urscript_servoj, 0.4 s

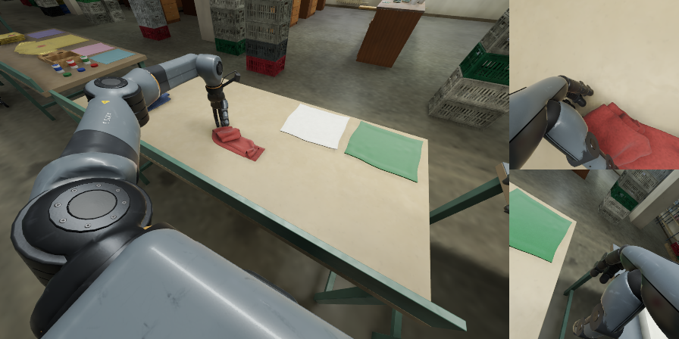R joints 109 108 -103 111 -98 62 -133, 527 -367 999, 0 0 -100, 94 -33 0, 70, tips 17 4 123, 27 90 125, 6 90 124, -16 90 121. L joints 67 70 -73 46 -81 81 -147, 601 434 850, -43 -42 -80, -58 -55 60, 96, tips 17 13 122, 30 -115 120, 6 -108 124, -18 -111 120. Torso joints 562. Base. Head 28 52. Camera 114 32 1310, 55 29 -79, 47 -88 0
servoj([1.8946, 1.8814, -1.8040, 1.9324, -1.7171, 1.0780, -2.3195]) # right
rq_move(69) # right
set_thumb([0.017, 0.004, 0.123]) # right
set_index([0.027, 0.090, 0.125]) # right
set_middle([0.006, 0.090, 0.124]) # right
set_ring([-0.016, 0.090, 0.121]) # right
servoj([1.1622, 1.2135, -1.2791, 0.8053, -1.4143, 1.4172, -2.5584]) # left
rq_move(0) # left
set_thumb([0.017, 0.013, 0.122]) # left
set_index([0.030, -0.115, 0.120]) # left
set_middle([0.006, -0.108, 0.124]) # left
set_ring([-0.018, -0.111, 0.120]) # left
set_torso([0.562])
set_base([0.000, 0.000, 0.0000])
set_head([0.4877, 0.9073])

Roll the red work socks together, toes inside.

servoj([1.8966, 1.8732, -1.8023, 1.9290, -1.7170, 1.0830, -2.3160]) # right
set_index([0.027, 0.090, 0.124]) # right
set_ring([-0.016, 0.091, 0.121]) # right
servoj([1.1415, 1.2425, -1.2808, 0.8660, -1.4154, 1.4000, -2.4894]) # left
set_thumb([0.017, 0.012, 0.122]) # left
set_index([0.029, -0.108, 0.123]) # left
set_middle([0.006, -0.120, 0.121]) # left
set_ring([-0.018, -0.107, 0.121]) # left
set_head([0.4857, 0.9078])
